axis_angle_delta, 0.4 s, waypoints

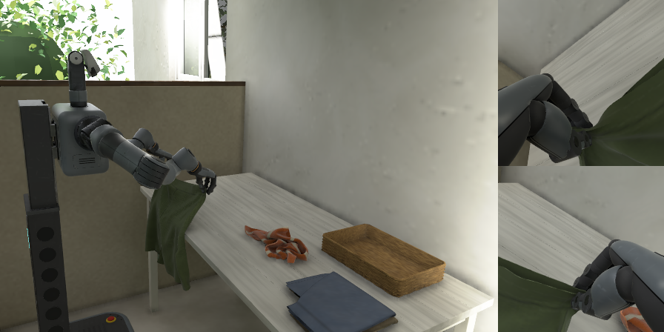R 527 -147 968, 12 22 -97, 99 9 14, 0, tips 15 39 124, 24 51 125, 6 53 125, -13 47 121. L 466 173 964, 6 0 -100, -99 -11 -6, 0, tips 15 -33 122, 24 -48 124, 6 -48 125, -13 -47 121. Base. Camera -187 -1690 1548, 50 82 -27, 86 -51 4

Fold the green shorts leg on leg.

right position: -4.4 0.6 2.1; rotation: -0.02 1.00 -0.08 2.2; gripper: 0.0; thumb: 0.8 3.9 -2.1; index: -0.2 -2.5 -1.3; middle: 0.0 -1.3 -0.7; ring: 0.0 0.0 0.0
left position: -0.4 1.1 2.7; rotation: 0.01 -0.09 -1.00 7.7; gripper: 0.0; thumb: 0.6 -3.5 -1.7; index: -0.2 2.2 -1.2; middle: 0.0 1.2 -0.7; ring: 0.0 0.0 0.0
base: 0.0 0.0 0.0
